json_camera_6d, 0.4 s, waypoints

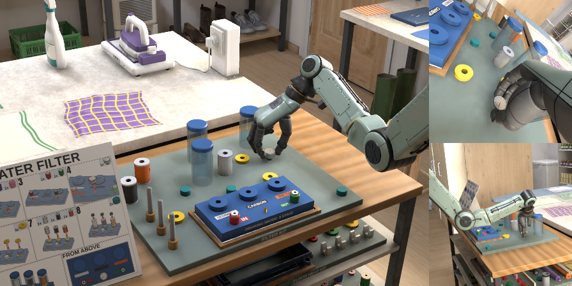R 159 22 1749, -1 87 50, -98 10 -18, 25, tips 19 36 148, 30 80 149, 8 80 149, -13 49 72. Base. Camera 927, 0 -87 -49
{"arm": {"position": [0.159, 0.022, 1.749], "rotation": [0.207, 0.486, -0.849, -0.978, 0.098, -0.183], "gripper": 0.025, "thumb": [0.019, 0.036, 0.148], "index": [0.030, 0.080, 0.149], "middle": [0.008, 0.080, 0.149], "ring": [-0.013, 0.049, 0.072]}, "base": [0.000, 0.000, 0.000]}

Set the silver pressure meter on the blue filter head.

{"arm": {"position": [0.159, 0.013, 1.742], "rotation": [0.207, 0.486, -0.849, -0.978, 0.098, -0.183], "gripper": 0.011, "thumb": [0.020, 0.044, 0.146], "index": [0.030, 0.075, 0.148], "middle": [0.008, 0.077, 0.149], "ring": [-0.013, 0.051, 0.068]}, "base": [0.000, 0.000, 0.000]}
